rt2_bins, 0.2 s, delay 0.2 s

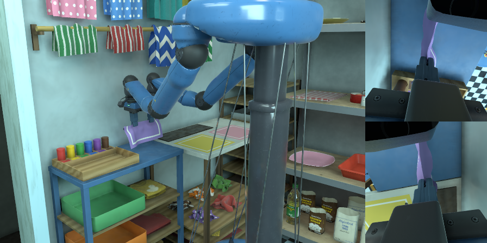R 643 -76 872, 5 9 -100, 100 0 5, 2. L 644 36 872, 4 -9 -100, -100 0 -4, 2. Base. Camera -748 1151 1323, 66 -71 -24, -73 -68 -1

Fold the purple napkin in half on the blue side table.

0 127 128 124 128 110 128 255 127 128 124 129 110 128 255 128 128 128
